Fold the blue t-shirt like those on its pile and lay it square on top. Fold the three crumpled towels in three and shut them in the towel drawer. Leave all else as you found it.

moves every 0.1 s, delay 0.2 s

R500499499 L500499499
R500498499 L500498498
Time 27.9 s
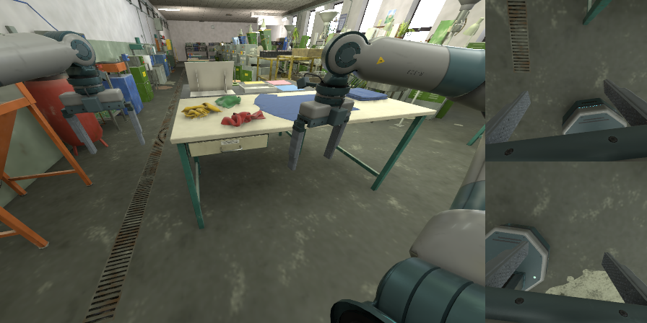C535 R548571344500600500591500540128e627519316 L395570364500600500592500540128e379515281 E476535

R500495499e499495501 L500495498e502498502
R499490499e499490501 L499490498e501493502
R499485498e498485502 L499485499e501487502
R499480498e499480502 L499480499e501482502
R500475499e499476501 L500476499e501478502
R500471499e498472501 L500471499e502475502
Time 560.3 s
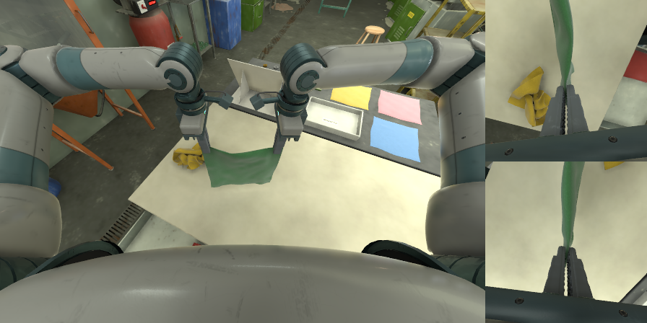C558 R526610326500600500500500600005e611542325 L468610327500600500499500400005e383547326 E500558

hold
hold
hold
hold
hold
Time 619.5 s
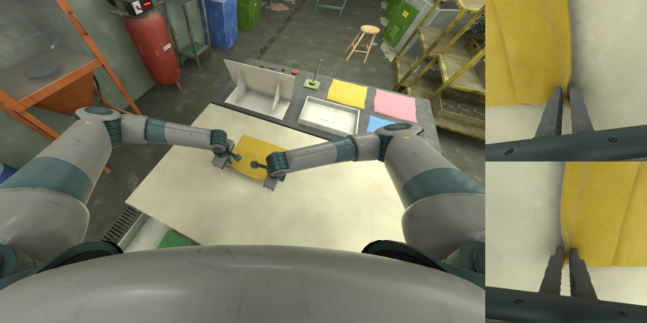C558 R533683330509598519542479588010e608591317 L481683355509598519458521412010e398583327 E500558

R501502499499500500495 L499502499499500500495
R501502499499500500495 L499502499500500500495
hold
hold
hold
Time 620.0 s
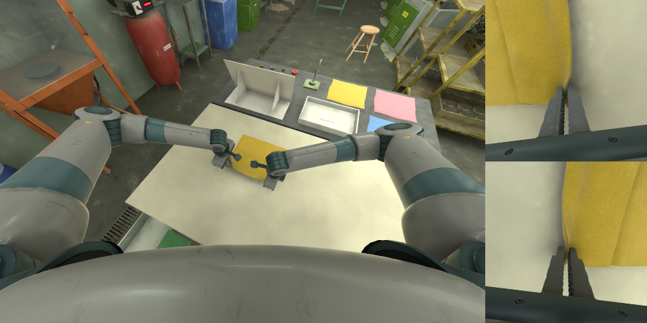C558 R533683330509598519542479588008e608591317 L481683356510598519458522412007e398583328 E500558

hold
L499503499
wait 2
R501496500499500500500e501494502 L499497499498500501500e504494504
R501489500498500501500e503489503 L499489499497500502500
R501479500496500502500e506482504 L500480500495500502500
R501472499494500503500 L500471499494499503500
R500463500494499503500 L500463498494499503500
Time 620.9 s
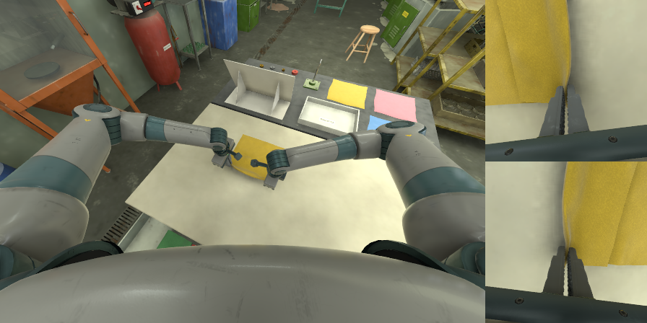C558 R533681330508598518542480589006e608589318 L481681356508598518458520412005e398582328 E500558

R500458500494499502500 L499457497495498502500
R500456502495498502500 L498456497495498502500
R500455503495497501500 L498456498495497502500
R500456504496497501500 L498456498495497502500
R500456504495497501490 L498456498495497502500
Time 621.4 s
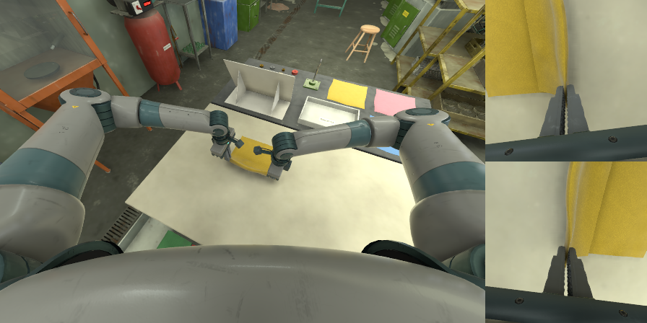C558 R533665331504599510541489591005e612579319 L480665355505599510459512410005e398572331 E500558

R500456504495496502500e506469504 L497456497495496502500e501471505
R500456505496495502500 L496456497496496502500
R499456507497494501500 L495456497496494501500
R498457508497492501500 L494456496497492501500
R496457510498491500500 L491457494498490501500
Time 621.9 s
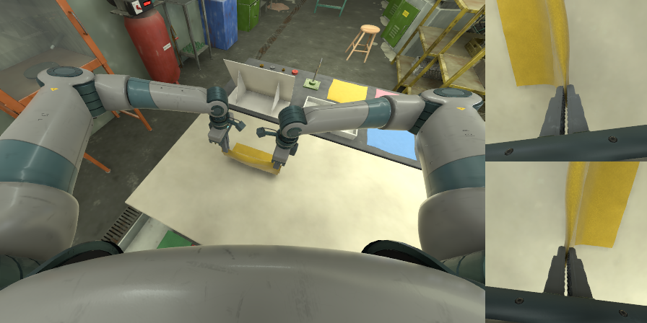C558 R534647333502600504536495593005e615566320 L479647354502600504463505407005e398560332 E500558

R495457511498490500500 L490457493498490501500
R494457512498490500500 L488458491498490501500
R493458513498489501500 L488458491498490501500
R492460515499488500500 L487460491498489501500e490475495
R491462516499487500500 L487462492499487500500
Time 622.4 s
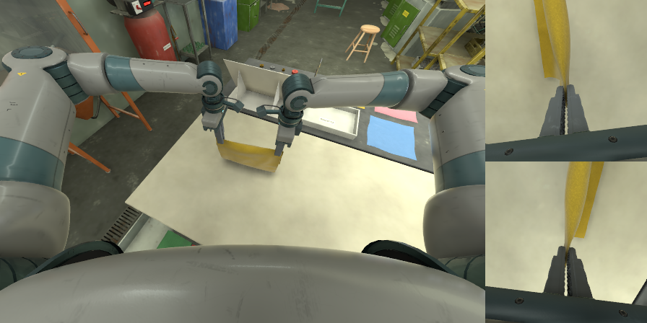C558 R532629338501600501523499597005e615555322 L475629352501600502477502403005e394550331 E500558

R490466518500487500500 L487466493499487500500
R489471518500488500500 L487471493499488500500
R490477516500490500500 L489477494499490500500
R492482512500492500500 L491482495500492500500
R496489507
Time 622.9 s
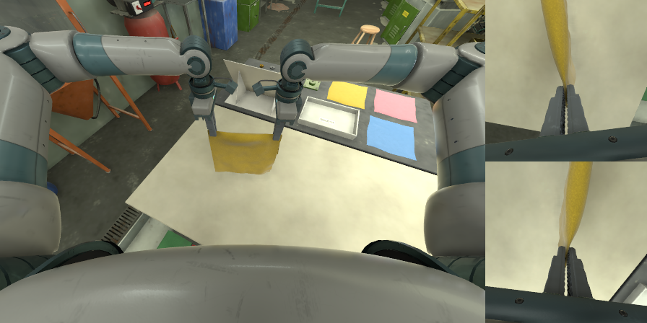C558 R528615346500600500506500600005e611546325 L470615350500600500494500400005e388541329 E500558

L498495497500497501500
R500498500
hold
L500499499500500500500
hold
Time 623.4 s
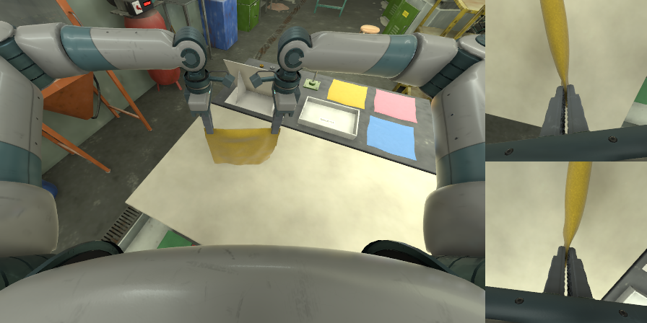C558 R527611348500600500501500600005e609544326 L468611349500600500500500400005e386538327 E500558

hold
hold
hold
hold
hold
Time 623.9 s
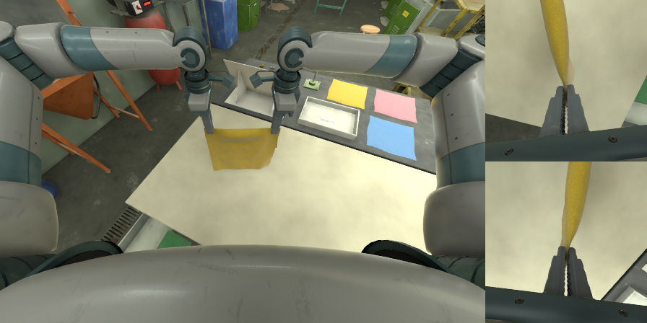C558 R527611348500600500501500600005e609544326 L468611349500600500499500400005e386538327 E500558

hold
hold
hold
hold
hold
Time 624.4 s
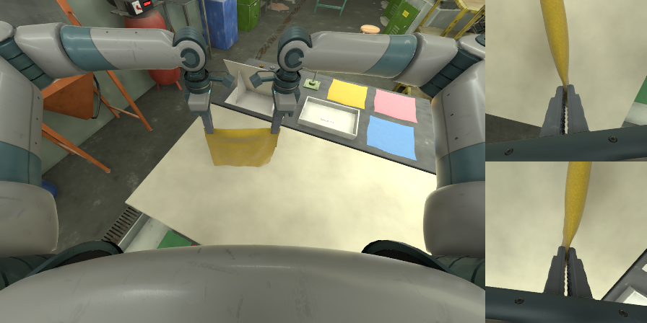C558 R527611348500600500501500600005e609544326 L468611349500600500499500400005e386538327 E500558

hold
B499500505
B498501514
R499499498500499500500 B497501524
B497501532
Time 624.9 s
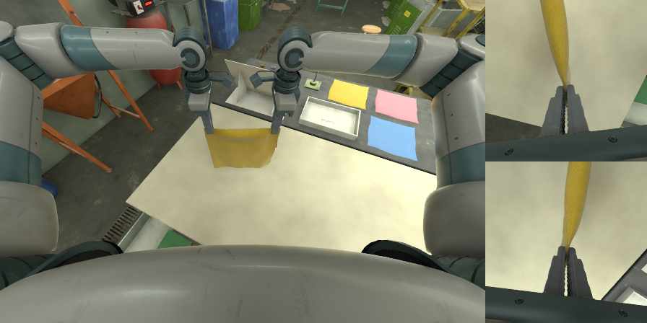C558 R527611348500600500501500600005e609544325 L468611349500600500499500400005e387538328 E500558

B496501540
R499499499 B494502547
B493502554
B493502561
B492503567
